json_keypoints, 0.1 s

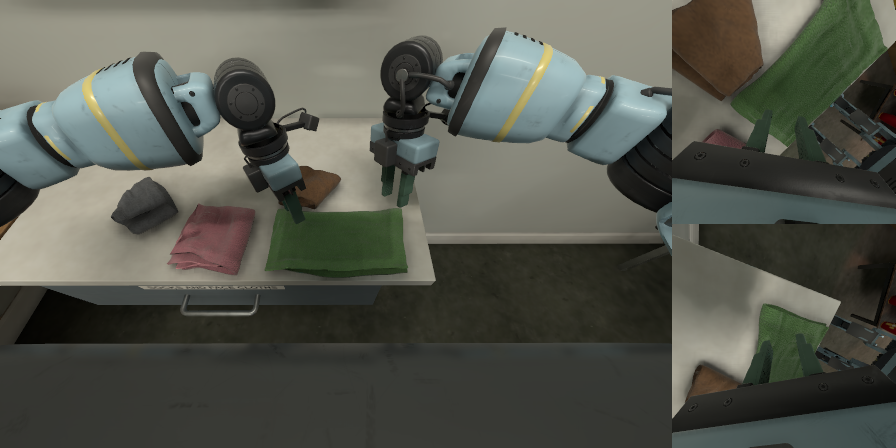R 503 -113 869, -29 -4 -96, -81 -52 27, 33. L 471 79 864, -17 -18 -97, -83 -50 24, 33. Base. Head 0 58. Camera 198 0 1250, 53 0 -85, 0 -100 0
{"right": {"points": [537.2, -108.0, 984.1, 524.2, -98.9, 862.2, 480.9, -126.7, 876.5]}, "left": {"points": [492.4, 100.1, 979.7, 449.3, 65.5, 870.0, 493.5, 92.0, 857.1]}, "base": [0.0, 0.0, 0.000], "head": [-0.002, 1.011]}

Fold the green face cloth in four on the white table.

{"right": {"points": [530.1, -105.1, 986.9, 520.9, -91.0, 865.1, 481.1, -125.0, 875.9]}, "left": {"points": [467.2, 86.2, 982.1, 436.7, 47.7, 869.5, 477.8, 80.0, 859.9]}, "base": [0.1, 0.2, 0.000], "head": [-0.002, 1.010]}
